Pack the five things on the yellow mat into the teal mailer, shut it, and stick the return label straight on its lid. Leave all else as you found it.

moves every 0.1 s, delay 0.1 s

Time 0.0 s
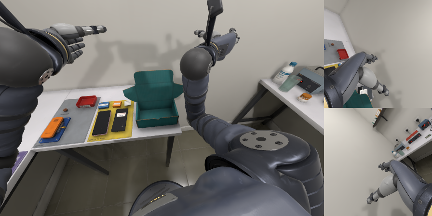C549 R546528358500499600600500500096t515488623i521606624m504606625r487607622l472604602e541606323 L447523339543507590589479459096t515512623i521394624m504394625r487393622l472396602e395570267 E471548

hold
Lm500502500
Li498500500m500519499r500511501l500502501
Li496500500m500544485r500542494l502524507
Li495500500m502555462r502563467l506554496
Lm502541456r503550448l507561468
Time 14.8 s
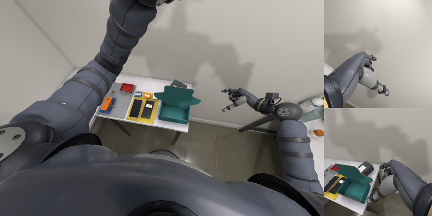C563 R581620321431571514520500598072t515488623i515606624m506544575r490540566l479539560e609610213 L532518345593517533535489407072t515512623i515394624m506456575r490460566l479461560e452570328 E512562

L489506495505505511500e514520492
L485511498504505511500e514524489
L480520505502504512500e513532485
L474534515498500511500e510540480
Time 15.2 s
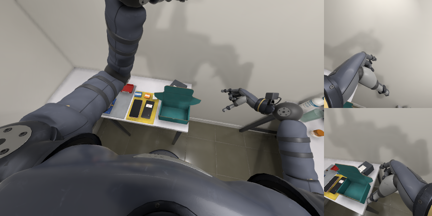C563 R581620321431571514520500598072t515488623i515606624m506544575r490540566l479539560e609610213 L526523343591531527528500404072t515512623i515394624m506456575r490460566l479461560e457579325 E512562

L470550525493494509500e502546475
L469563532488489506500e494547471
L468573534485484503500e486546467
L466580531483480502500
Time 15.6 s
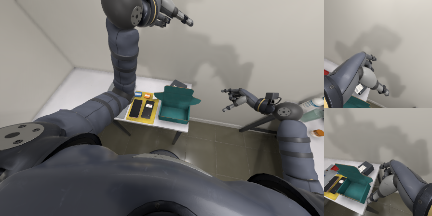C563 R581620321431571514520500598072t515488623i515606624m506544575r490540566l479539560e609610213 L513547355584545531539491408072t515512623i515394624m506456575r490460566l479461560e458597314 E512562

L464585525483477502500
L461588518484477504500
L458588509485478506500
L456585500487478507500e473527455
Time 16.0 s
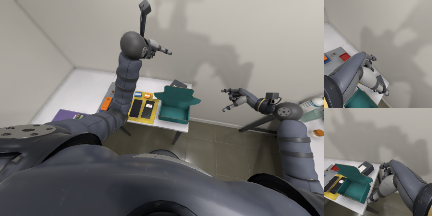C563 R581620321431571514520500598072t515488623i515606624m506544575r490540566l479539560e610610213 L496585365569558544567473430072t515512623i515394624m506456575r490460566l479461560e449616297 E512562

L454581492489479508500e472522454
L454576485490482510500e475517454
L455570479491484511500e477513456
L457563475493486511500e478509458
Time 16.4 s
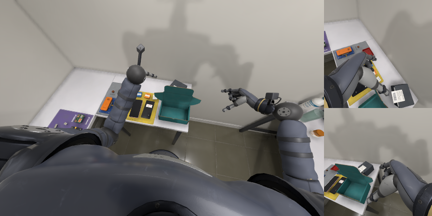C563 R581620321431571514520500598072t515488623i515606624m506544575r490540566l479539560e610610213 L475621361546573550587474457072t515512623i515394624m506456575r490460566l479461560e437626276 E512562

L460555473494488511500e479506460
L462547472494490511500
L466540472495492511500
L470533473496493510500
